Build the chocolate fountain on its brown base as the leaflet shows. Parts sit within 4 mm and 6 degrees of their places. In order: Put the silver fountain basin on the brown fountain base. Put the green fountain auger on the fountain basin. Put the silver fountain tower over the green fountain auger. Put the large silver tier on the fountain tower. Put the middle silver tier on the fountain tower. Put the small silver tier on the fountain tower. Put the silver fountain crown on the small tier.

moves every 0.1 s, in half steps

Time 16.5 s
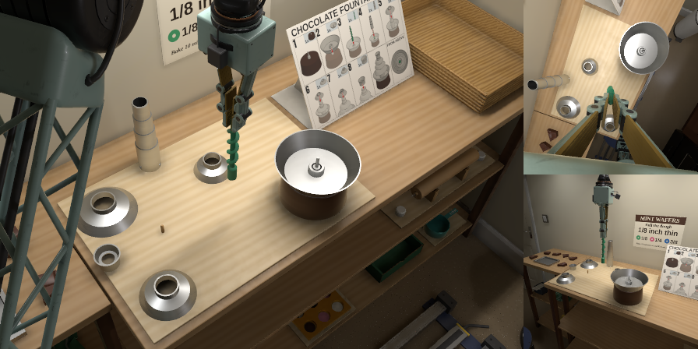C550 R498712466498600499579501438011e461575368

R608490537
R608492537
R608492537
R608494537
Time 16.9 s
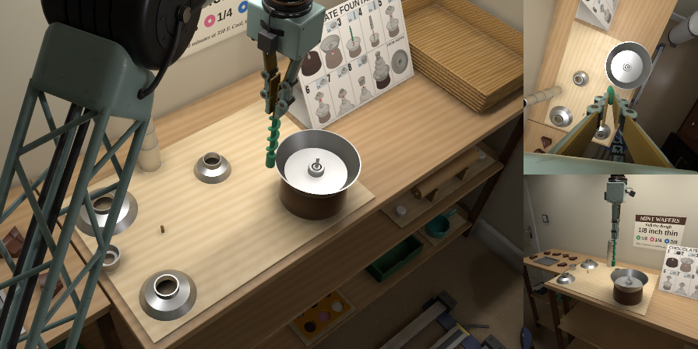C550 R520710474498600499579501438011e473584374

R606496536
R598500533
R585506530
R561512522
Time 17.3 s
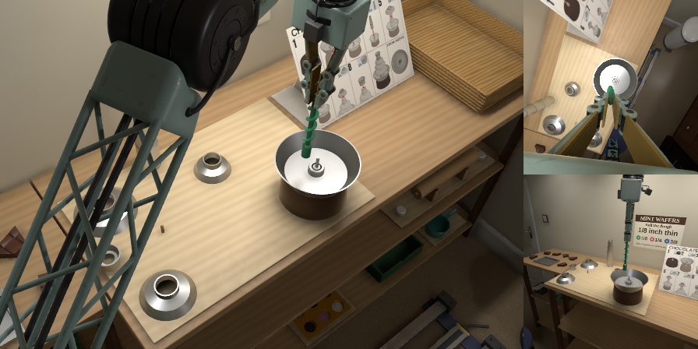C550 R540709481498600499579501438011e485596381

R537514513
R516510506
hold
R500502500
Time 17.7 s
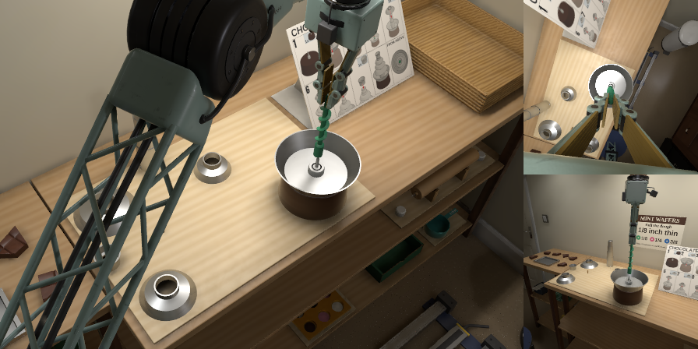C550 R545711482500600500579500438011e488600382

hold
hold
R500506500
R501510497
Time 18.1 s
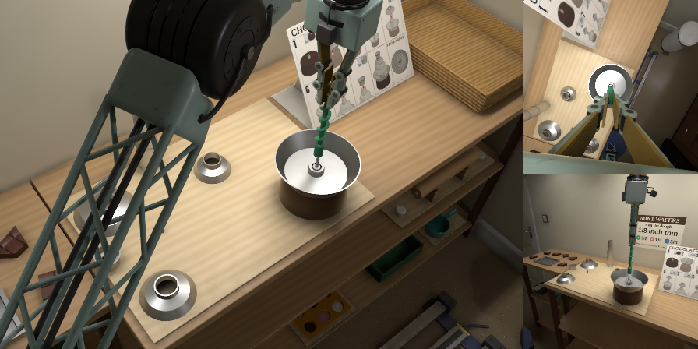C550 R545711482500600500579500438011e488600382

R502512495
R502510495
R501510497
R500512500
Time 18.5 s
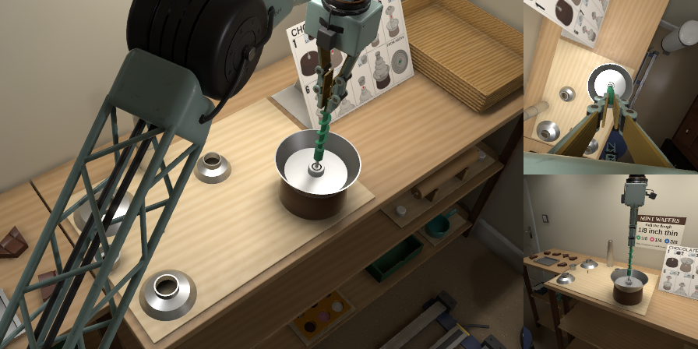C550 R545713481500600500579500438011e488600382

R500512500
R500512500
R500510500
R500512500
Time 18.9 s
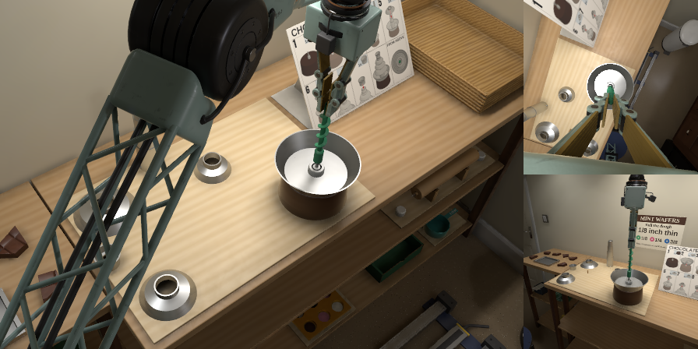C550 R545716481500600500579500438011e488600383

R500512500
R500512500
R500510500
R500512500
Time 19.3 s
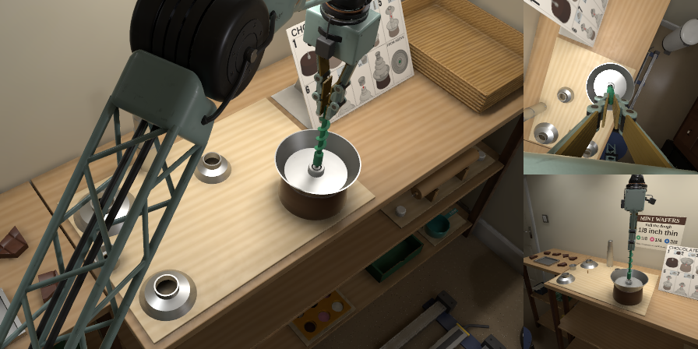C550 R545719482500600500579500438011e489601383

R500512500
R500512500
R499510498
R499510498
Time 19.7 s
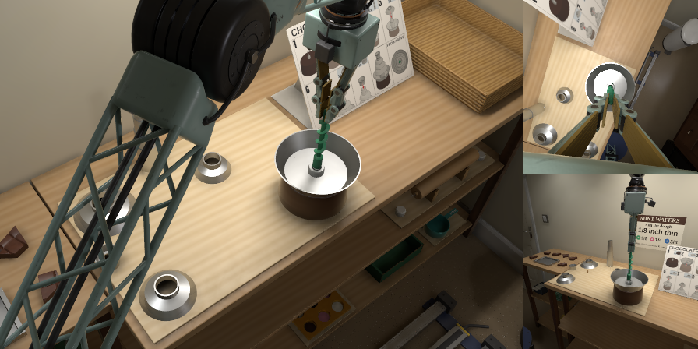C550 R545721482500600500579500438011e489602384

R500508500
hold
hold
R500502500500500500524
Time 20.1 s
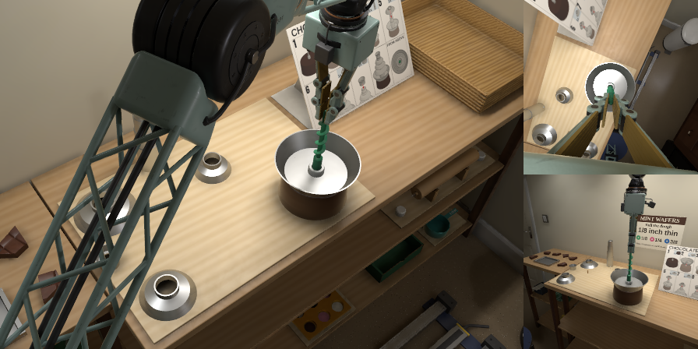C550 R545722482500600500579500438011e489602384

hold
hold
hold
hold
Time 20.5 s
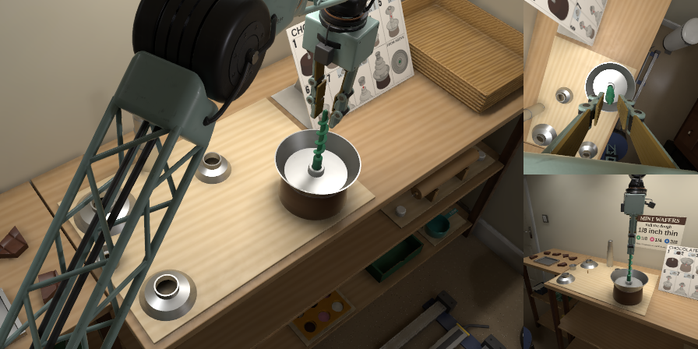C550 R545722481500600500579500438035e489602384

hold
hold
hold
hold
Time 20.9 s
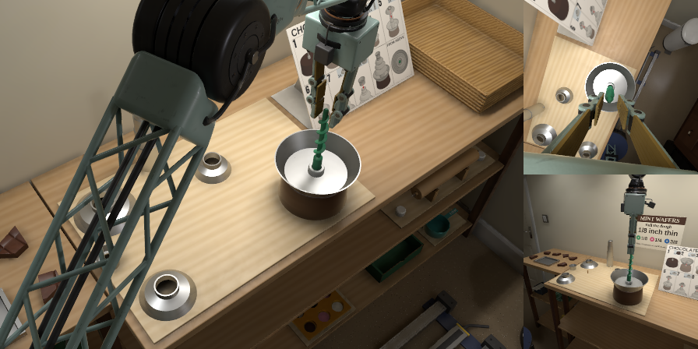C550 R545722481500600500579500438035e489602384

hold
hold
R500496500
R500480500
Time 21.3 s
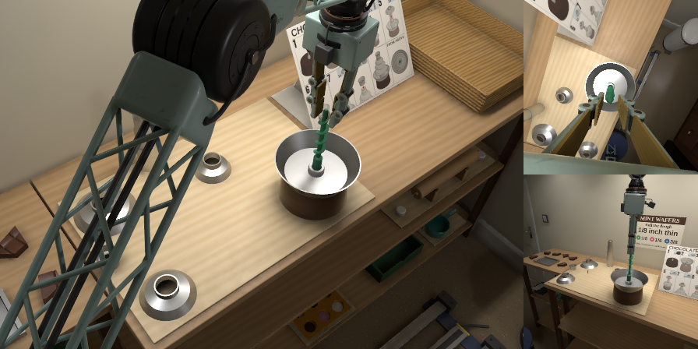C550 R545722481500600500579500438035e489602384

R496462502500500500537
R479442503
R456434510
R424452518
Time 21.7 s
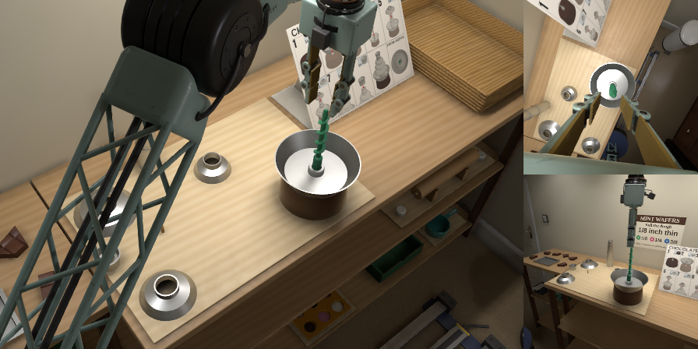C550 R541711482500600501579501438058e486598382

R400482523
R390504526
R390508526
R392512525
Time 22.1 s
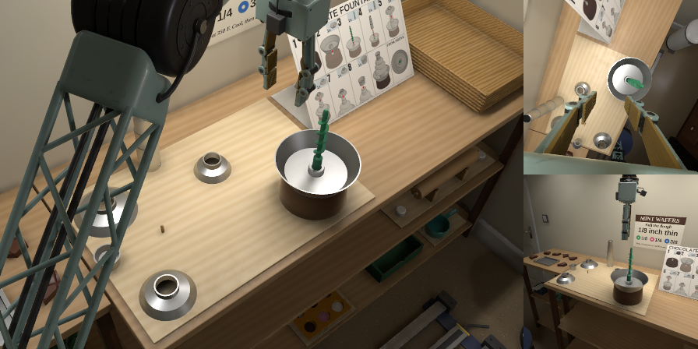C550 R519710487501600500579500438072e473593383

R392516525
R391518523
R392520525
R392522525
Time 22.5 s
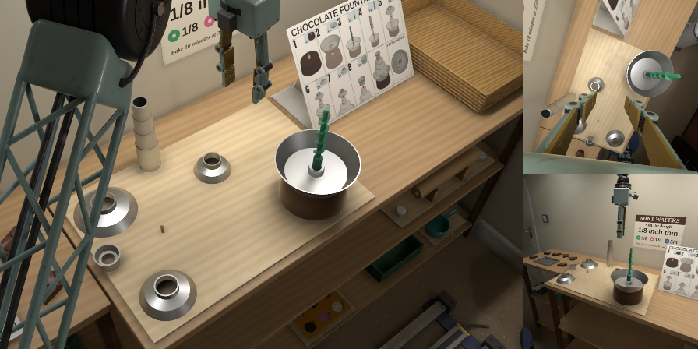C550 R497713493501600500579499438072e461591386

R392522525
R394522524
R394524524
R395524526
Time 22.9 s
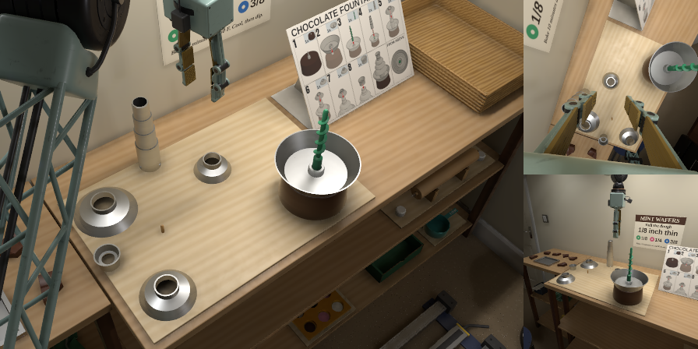C550 R474718498501600500579499438072e450592390

R393526527
R394526524
R396526523
R406528521
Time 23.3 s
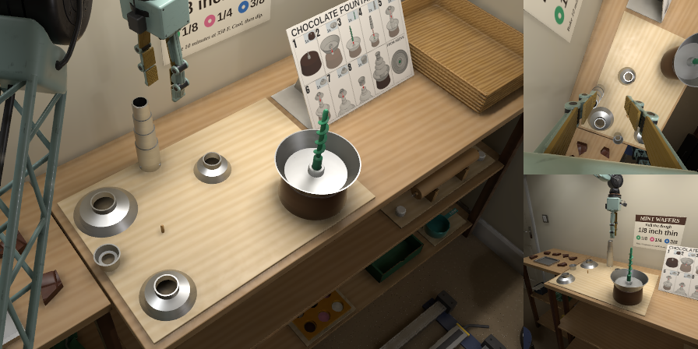C550 R452723503501600500579499438072e439595394

R420530518
R444528513
R469520508
R488510503
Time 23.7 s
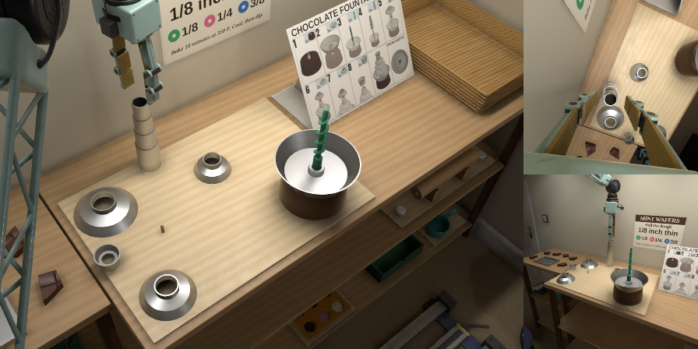C550 R439729506501600499579499438072e432598398

hold
R500500500
hold
R499504498
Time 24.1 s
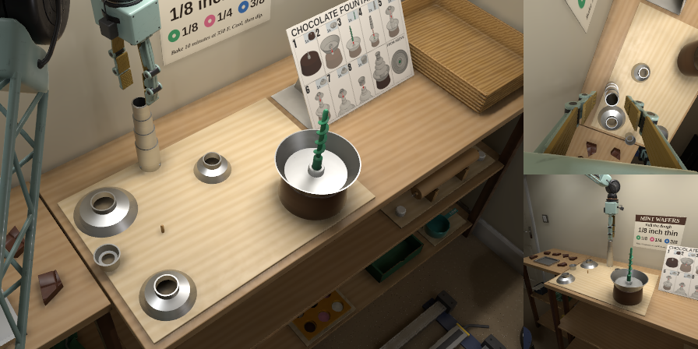C550 R439730506500600500579500438072e432598398

R501518493
R501536488
R500566491
R500584496
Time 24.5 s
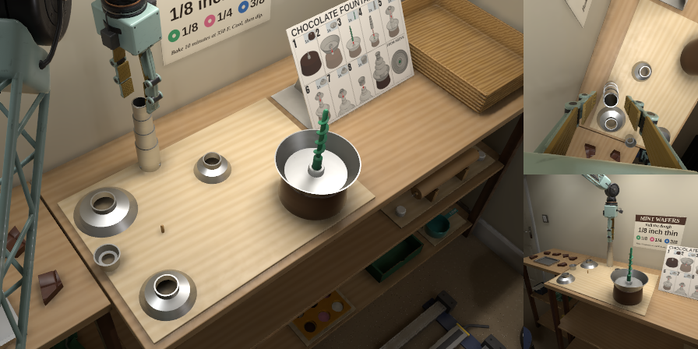C550 R439737504500600500579500438072e432599399

R500590500
R500576500
R499554498
R500534500
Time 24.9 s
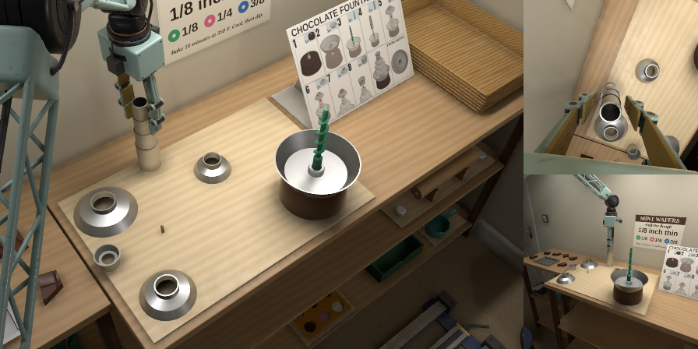C550 R439753504500600499579500438072e433606404

R500514500
R500504500
hold
R500500500500500500462
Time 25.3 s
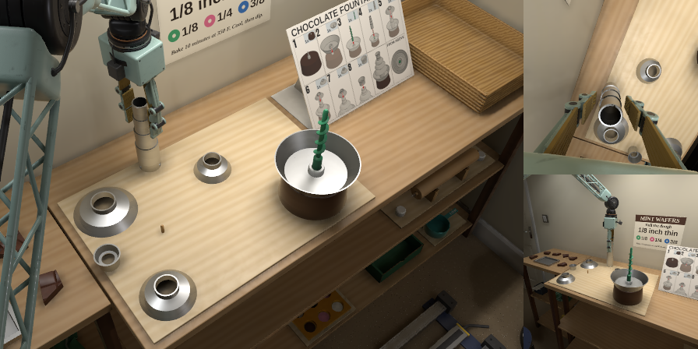C550 R439755504500600500579500438072e433607405

hold
hold
hold
hold
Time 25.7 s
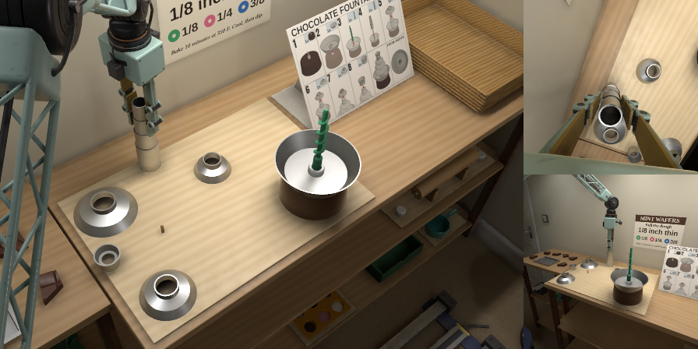C550 R439755504500600500579500438045e433607405

hold
hold
hold
R500482500
R500458500
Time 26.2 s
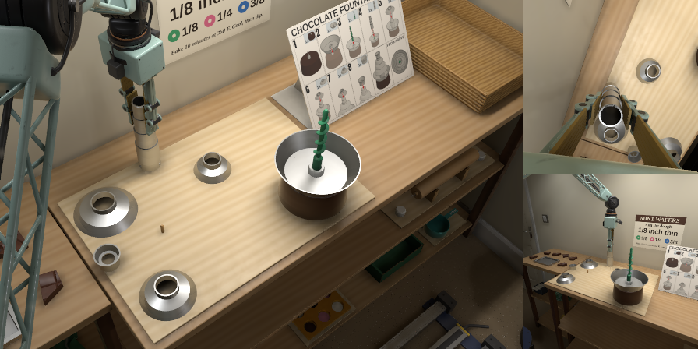C550 R439753504500600500579500438045e433607404

R502424499
R508402498
R528396493
R549402490
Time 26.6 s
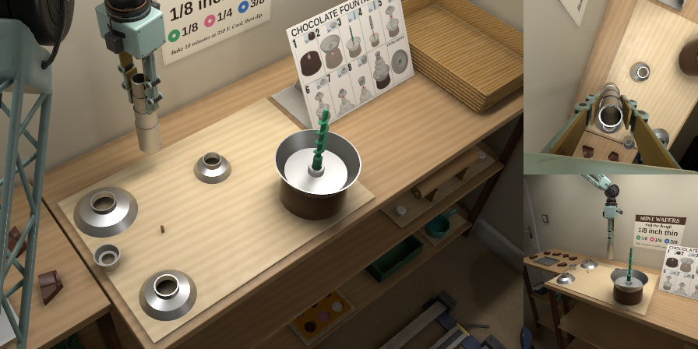C550 R443734503500600500579500438045e433598398

R567414488
R579422485
R584430482
R589432482
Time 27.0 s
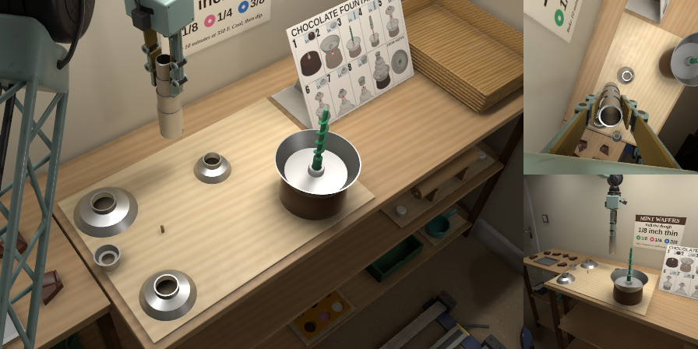C550 R459718500499600500579501438045e442592391

R589434482
R591440481
R593442482
R593442480
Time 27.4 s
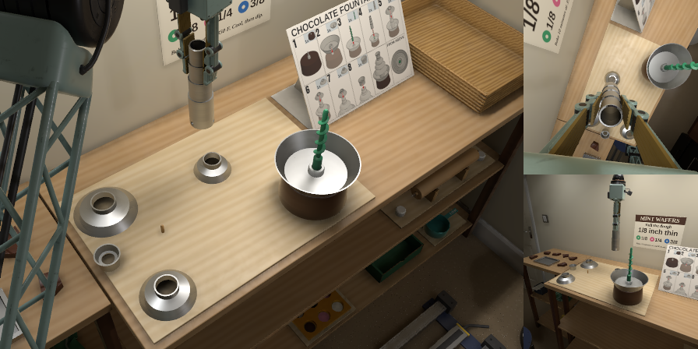C550 R478705496499600500579501438045e451588386

R593444482
R597446480
R597446480
R594448479
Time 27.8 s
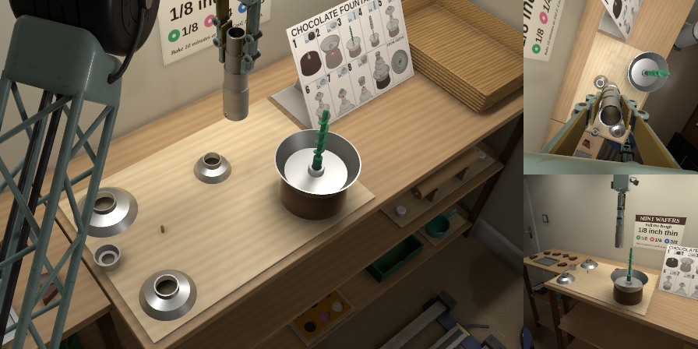C550 R498693492499600500579501438045e461587382

R597448480
R597450480
R597452480
R599454480
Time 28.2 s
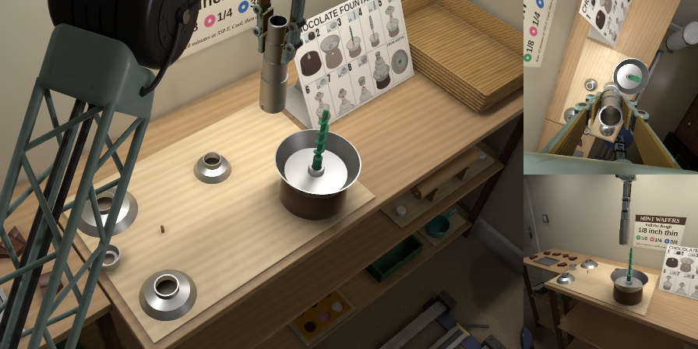C550 R519683488499600500579501438045e471588380

R601458481
R601462481
R593472480
R583486483
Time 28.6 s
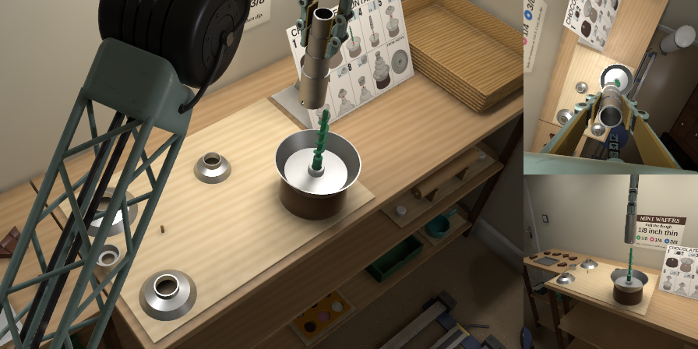C550 R539676483499600500579501438045e482593380

R555502489
R531514494
R510512498
hold
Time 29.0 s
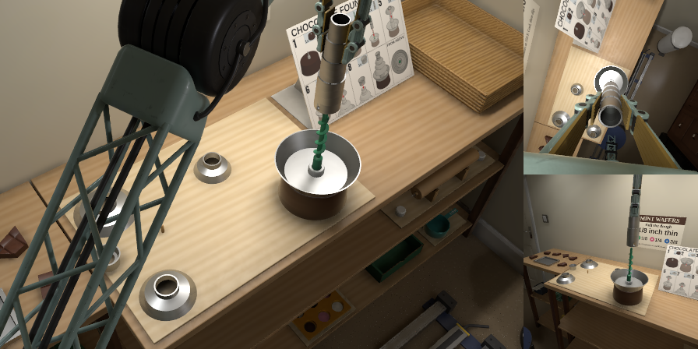C550 R545678482499600500579500438045e487596380

hold
R498498501
R500502500
R501512497
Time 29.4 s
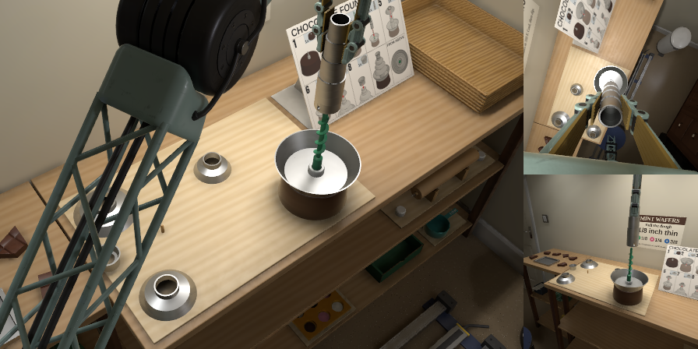C550 R545678482500600500579500438045e486596380

R502520495
R502520495
R501518497
R501544502
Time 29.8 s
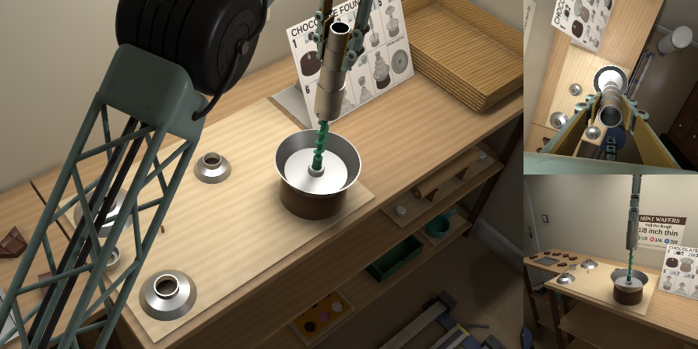C550 R545683481500600500579500438045e486595379

R502580504498500501500
R502602504
R501602502
R500598500
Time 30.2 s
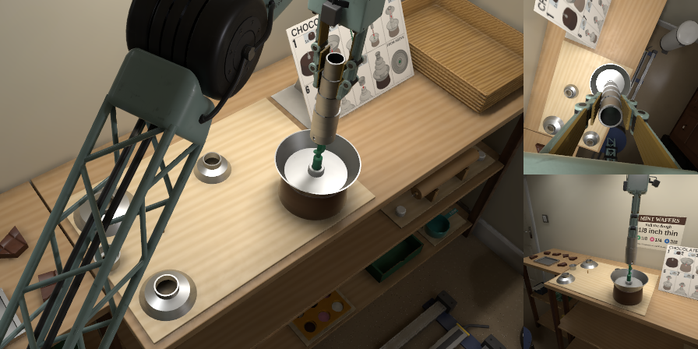C550 R545704482499600499579500438045e488599382

R500600500
R499594498
R499582498
R500566500
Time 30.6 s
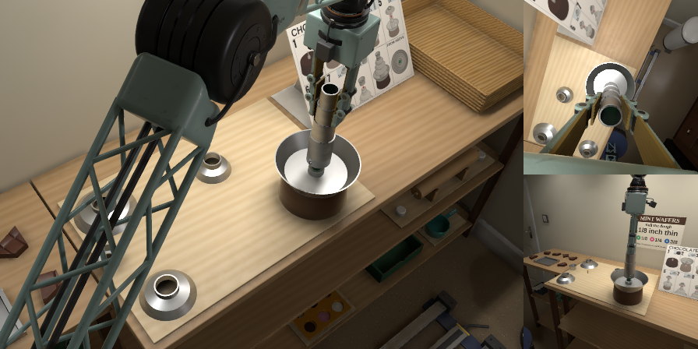C550 R545723482499600499579500438045e490603385

R500550500
R500534500
R500526500
R500522500
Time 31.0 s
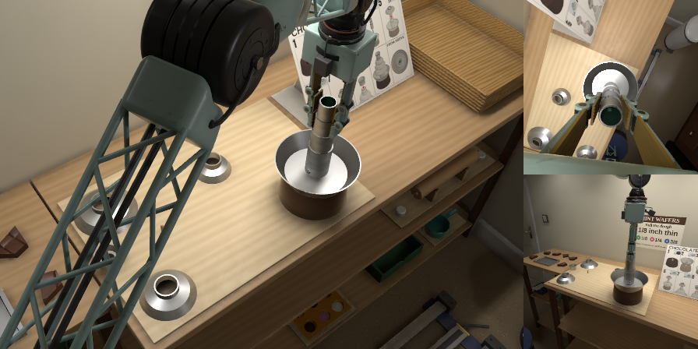C550 R545731482499600499579500438045e490606386

R500520500
R500512500
hold
hold
R500502500498500501522
